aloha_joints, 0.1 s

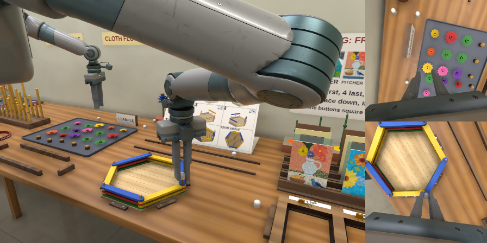R joints 63 44 -98 123 59 -79 9, 430 -194 66, -1 0 -100, 96 -28 0, 17. L joints 81 79 -108 106 80 -65 -16, 461 532 122, 0 0 -100, -72 -69 0, 36. Torso joints 806. Base. Camera 50 -682 440, 59 74 -32, 78 -62 -1
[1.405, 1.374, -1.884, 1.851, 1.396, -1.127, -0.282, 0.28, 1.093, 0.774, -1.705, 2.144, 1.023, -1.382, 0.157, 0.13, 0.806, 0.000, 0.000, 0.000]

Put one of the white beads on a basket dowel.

[1.405, 1.374, -1.884, 1.850, 1.396, -1.127, -0.282, 0.28, 1.083, 0.773, -1.709, 2.132, 1.012, -1.372, 0.152, 0.00, 0.806, 0.000, 0.000, 0.000]
